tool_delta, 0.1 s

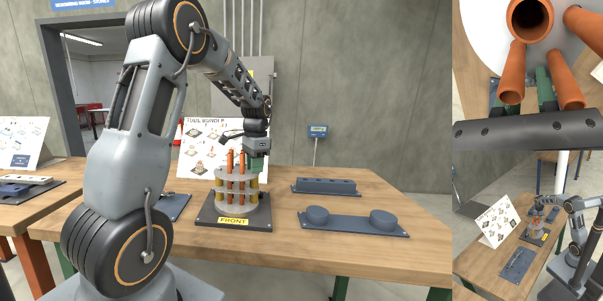R 87 236 613, 0 100 0, -28 0 96, 23. Base. Camera 392, 0 28 96, 100 1 0

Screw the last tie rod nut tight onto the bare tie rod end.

R500500500500500443500 B500500500
